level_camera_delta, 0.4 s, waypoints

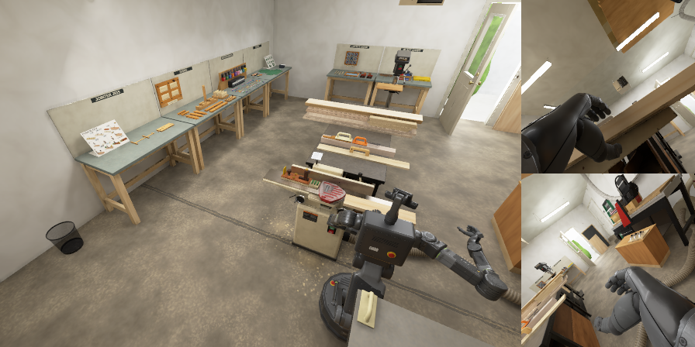R 1375 1267 1075, -10 19 98, 99 -1 10, 57, tips 15 11 125, 21 83 125, 4 83 125, -13 84 122, -27 85 109. L 961 1465 1379, 44 26 86, -12 97 -23, 58, tips 15 -10 124, 21 -83 125, 4 -83 125, -12 -84 121, -28 -85 110. Base. Camera 2289, -1 59 80, 100 1 0

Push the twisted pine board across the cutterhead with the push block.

R500500500500500500499t500501500i500500500m500500500r500500500 L476454501479503512500t500500500i500500500m500500500r500500501l500500500 B500500500
